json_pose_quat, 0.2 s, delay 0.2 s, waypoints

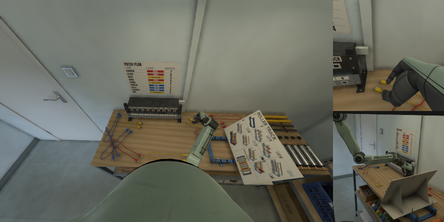R 677 -210 131, 21 41 -89, 89 -46 -1, 10, tips 20 35 147, 21 76 149, 8 52 89, -13 48 78. Base. Head 2 51. Camera 108 3 948, 63 3 -78, 4 -100 0
{"arm": {"position": [0.677, -0.210, 0.131], "rotation": [0.124, -0.831, -0.504, -0.200], "gripper": 0.010, "thumb": [0.020, 0.035, 0.147], "index": [0.021, 0.076, 0.149], "middle": [0.008, 0.052, 0.089], "ring": [-0.013, 0.048, 0.078]}, "base": [0.000, 0.000, 0.000], "head": [0.042, 0.890]}

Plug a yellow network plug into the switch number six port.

{"arm": {"position": [0.690, -0.215, 0.075], "rotation": [0.120, -0.835, -0.498, -0.201], "gripper": 0.016, "thumb": [0.019, 0.031, 0.148], "index": [0.020, 0.081, 0.150], "middle": [0.007, 0.052, 0.090], "ring": [-0.013, 0.048, 0.079]}}
